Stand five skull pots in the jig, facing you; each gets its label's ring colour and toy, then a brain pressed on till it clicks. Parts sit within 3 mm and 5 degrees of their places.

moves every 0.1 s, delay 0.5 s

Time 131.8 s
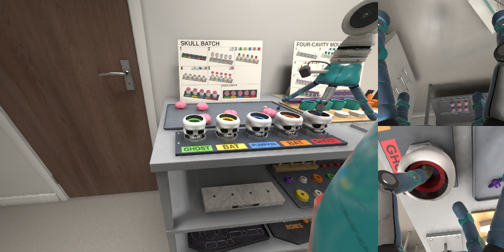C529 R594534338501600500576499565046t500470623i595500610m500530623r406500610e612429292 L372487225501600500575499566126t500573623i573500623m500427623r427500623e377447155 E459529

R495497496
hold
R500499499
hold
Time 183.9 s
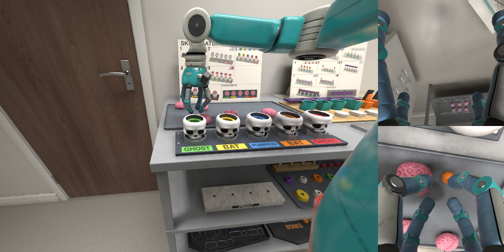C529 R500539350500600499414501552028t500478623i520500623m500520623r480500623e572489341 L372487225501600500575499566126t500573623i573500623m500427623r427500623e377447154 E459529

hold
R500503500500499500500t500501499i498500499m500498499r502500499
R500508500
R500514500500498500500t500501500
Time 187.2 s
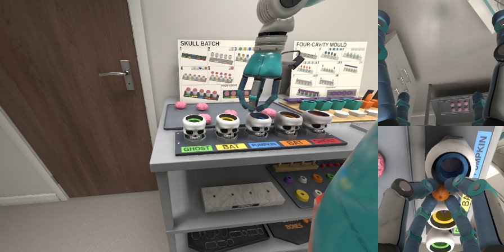C529 R541530331500600500446500416017t500486623i515500623m500515623r484500623e607452320 L372487225501600500575499566126t500573623i573500623m500427623r427500623e377447155 E459529

R500501500
R499505499
R500507499
R500507499
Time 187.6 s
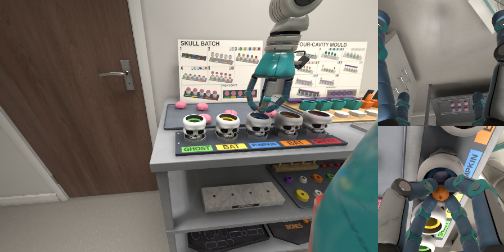C529 R544530330500600500457500410017t500486623i515500623m500515623r484500623e607443314 L372487225501600500575499566126t500573623i573500623m500427623r427500623e377447155 E459529

R500505500
R500503500t500501499m500498499
Ri499500500m500499500r501500500
R501500499t500499500i501500500m500501500r499500500
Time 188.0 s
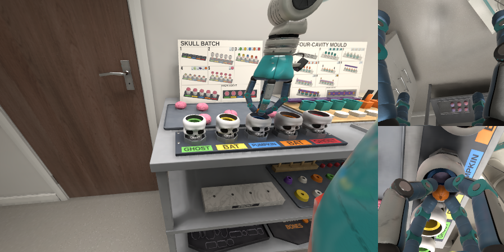C529 R544532330500600500457500410017t500486623i515500623m500515623r484500623e607445315 L372487225501600500575499566126t500573623i573500623m500427623r427500623e377447154 E459529

Rt500498500i502500500m500502500r498500500
hold
hold
R500497500r501500500
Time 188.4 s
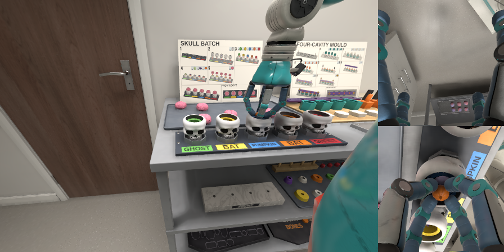C529 R544534330500600500457500410017t500485623i515500623m500516623r484500623e607447317 L372487225501600500575499566126t500573623i573500623m500427623r427500623e377447154 E459529

R500492500r501500500
R500486500
R501482499
R501481499m500499500
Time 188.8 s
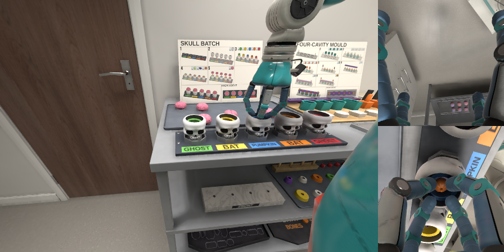C529 R544534330500600500457500410020t500484623i517500623m500517623r483500623e607447316 L372487225501600500575499566126t500573623i573500623m500427623r427500623e377447154 E459529

R500488499
R500495500
R500499500499500500500
hold
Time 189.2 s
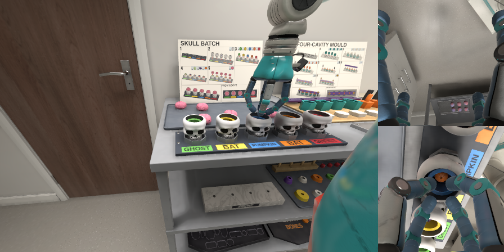C529 R544529330500600500456500410021t500484623i517500623m500517623r483500623e607443314 L372487225501600500575499566126t500573623i573500623m500427623r427500623e377447155 E459529

hold
R496499507500502500500t500496500i504500500m500504500r496500500
R490499517500504500500t500487500i512500500m500513500r487500500
R481499533500508500500t500480500i520500500m500521500r480500500
